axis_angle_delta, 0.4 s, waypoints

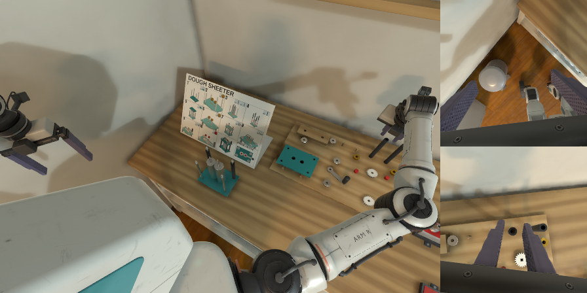R 334 -857 165, 17 -37 -91, -91 -42 0, 32. L 509 223 348, 0 0 -100, 0 -100 0, 128. Base. Camera 44 -180 890, 54 -8 -84, -30 -95 -10

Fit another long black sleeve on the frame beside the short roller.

right position: 0.1 -0.1 -5.0; rotation: -0.52 -0.81 0.28 0.1
left position: 0.0 0.0 0.0
base: 0.0 0.0 0.0
